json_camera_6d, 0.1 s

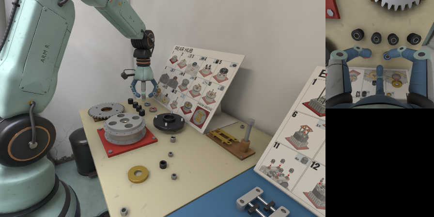R -85 -47 792, -2 91 41, -6 -41 91, 43, tips 0 -29 133, 25 15 133, -26 15 133. Base. Camera 345, 1 -91 -42
{"arm": {"position": [-0.085, -0.047, 0.792], "rotation": [-0.998, 0.004, -0.059, -0.055, -0.407, 0.912], "gripper": 0.043, "thumb": [0.000, -0.029, 0.133], "index": [0.025, 0.015, 0.133], "middle": [-0.026, 0.015, 0.133]}, "base": [0.000, 0.000, 0.000]}

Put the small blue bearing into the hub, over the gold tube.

{"arm": {"position": [-0.079, -0.053, 0.821], "rotation": [-0.999, 0.008, -0.048, -0.046, -0.423, 0.905], "gripper": 0.043, "thumb": [0.000, -0.030, 0.134], "index": [0.025, 0.014, 0.133], "middle": [-0.026, 0.015, 0.133]}, "base": [0.000, 0.000, 0.000]}
